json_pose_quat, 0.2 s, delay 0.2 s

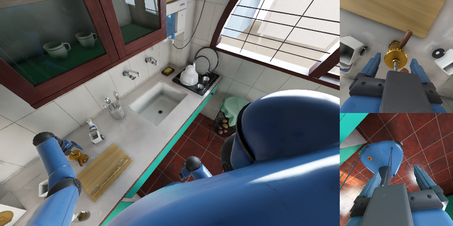R 174 -211 852, -1 0 -100, 0 -100 0, 94. L 610 381 927, 0 0 -100, -52 85 0, 84. Base. Camera 95 -36 1703, 52 -29 -80, -48 -88 0
{"right": {"position": [0.174, -0.211, 0.852], "rotation": [0.001, 1.000, 0.000, -0.003], "gripper": 0.094}, "left": {"position": [0.610, 0.381, 0.927], "rotation": [0.001, 0.270, -0.963, 0.000], "gripper": 0.084}, "base": [0.000, 0.000, 0.000]}

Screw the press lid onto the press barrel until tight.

{"left": {"position": [0.610, 0.381, 0.931], "rotation": [0.001, 0.646, -0.763, 0.000]}}
